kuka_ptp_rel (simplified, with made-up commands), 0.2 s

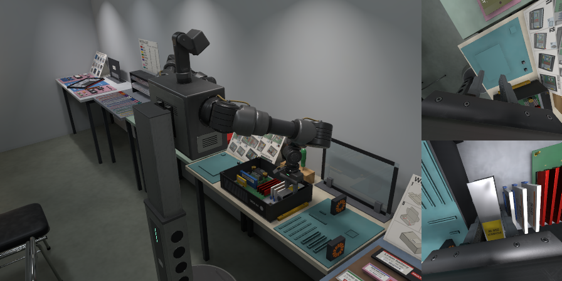R joints 72 29 -110 96 -63 -18 154, 459 -220 78, 0 0 -100, -2 100 0, 40. L joints 101 59 -123 130 -68 -11 -150, 373 373 232, 0 0 -100, 80 -61 0, 33. Torso joints 878. Base. Camera -601 -1277 1054, 46 78 -42, 84 -53 -7

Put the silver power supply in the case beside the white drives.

R: PTP_REL {A1 -0.42, A2 -0.04, A3 -0.07, A4 -0.44, A5 0.38, A6 -0.21, A7 -0.43}
R: GRIP(29.9)
L: PTP_REL {A1 0.01, A2 0.03, A3 -0.01, A4 0.05, A5 -0.01, A6 -0.03, A7 0.01}
